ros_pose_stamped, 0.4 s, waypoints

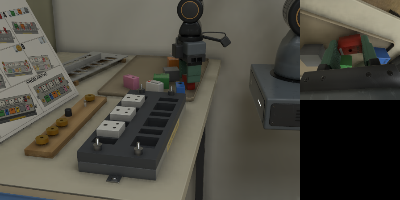R 359 -14 41, -1 0 -100, -39 92 1, 44. Base. Camera 345 1098 381, 11 -93 -35, -99 -11 -1
pose: {position: {x: 0.3590, y: -0.0140, z: 0.0410}, orientation: {x: 0.201, y: -0.980, z: -0.002, w: 0.003}}
gripper: {position: 0.0437}
base: {forward: 0.0000, left: 0.0000, turn_left: 0.000}

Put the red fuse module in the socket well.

pose: {position: {x: 0.3736, y: 0.0078, z: 0.1059}, orientation: {x: 0.258, y: -0.966, z: -0.002, w: 0.001}}
gripper: {position: 0.0338}
